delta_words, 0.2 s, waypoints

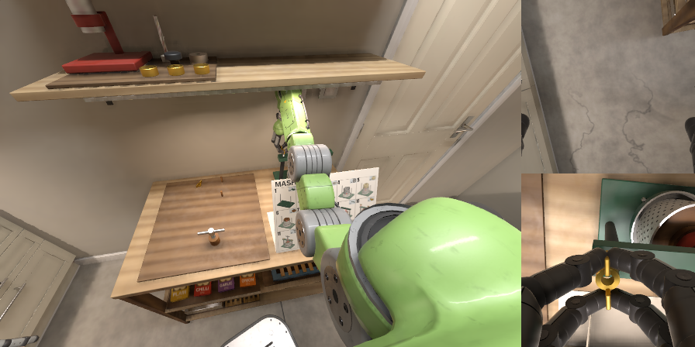R 101 472 648, 1 100 2, 96 -2 29, 0, tips 19 -7 146, 18 6 146, -18 6 146, -18 -7 146. L -658 603 5, -18 96 21, 98 19 -3, 126, tips 18 74 147, 18 -74 147, -18 -74 147, -18 74 147. Base. Head -28 44. Camera 1560, 0 70 72, 100 0 0

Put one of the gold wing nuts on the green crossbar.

R right 6 down 2 away 2 tipaway 0 open 1t500529481i500459469m500462471r500539471 L right 0 B500500500 E501500
